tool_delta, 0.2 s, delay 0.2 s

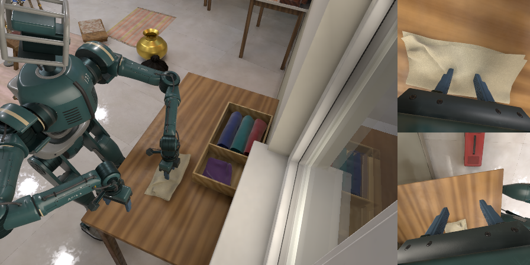R -233 953 457, 0 100 -1, -95 0 30, 72. L -64 1083 685, 0 100 -1, 35 1 94, 48. Base. Camera 1102, 5 76 65, 100 -6 0

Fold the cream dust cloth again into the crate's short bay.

L500500504 B500500500
